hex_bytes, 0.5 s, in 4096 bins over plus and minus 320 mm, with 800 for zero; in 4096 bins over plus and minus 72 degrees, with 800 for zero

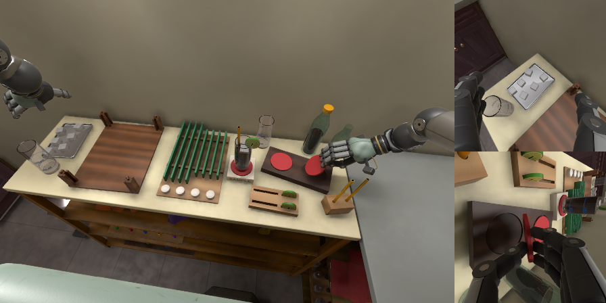R 340 615 434, -74 67 10, -66 -74 12, 2, tips 0 -11 145, 23 9 147, 0 9 147, -23 9 146. L -597 454 554, -52 70 48, 77 15 62, 126, tips 0 76 145, 23 -74 147, 0 -74 147, -23 -74 147. Base. Head 8 52. Camera 722, 0 79 61, 100 0 0

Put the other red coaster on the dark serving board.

7FB7EF7F68048057E3FFF8008008008008008008008008008008008008007FD803800800800000800800800800800800800800800800800800800800800800800
